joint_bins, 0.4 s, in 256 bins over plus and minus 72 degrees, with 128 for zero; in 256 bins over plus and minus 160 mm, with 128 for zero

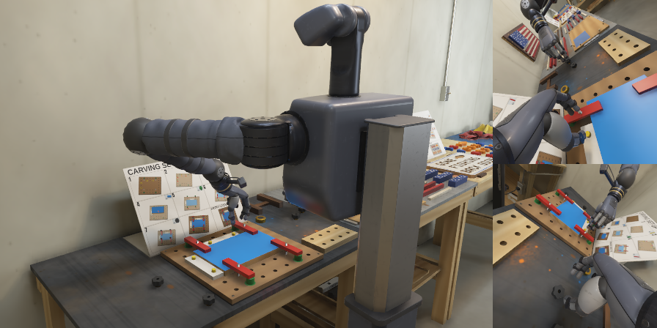R joints 59 55 -73 82 111 -69 -80, 504 -267 69, 0 0 -100, -9 100 0, 42, tips 15 18 124, 24 76 125, 7 76 125, -10 41 66, -21 40 59. L joints 89 33 -119 105 77 -24 4, 463 28 69, 0 -1 -100, -30 95 -1, 39, tips 15 -20 124, 24 -74 125, 6 -74 125, -10 -40 62, -22 -40 55. Torso joints 790. Base. Camera -647 763 628, 79 -55 -26, -57 -82 0

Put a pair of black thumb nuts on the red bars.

123 125 128 121 128 130 121 113 128 128 128 128 128 128 128 128 128 128 128 128 128 128 128 115 150 140 147 80 111 178 114 128 128 128 128 128 128 128 128 128 128 128 130 129 129 130 128 128 128 128
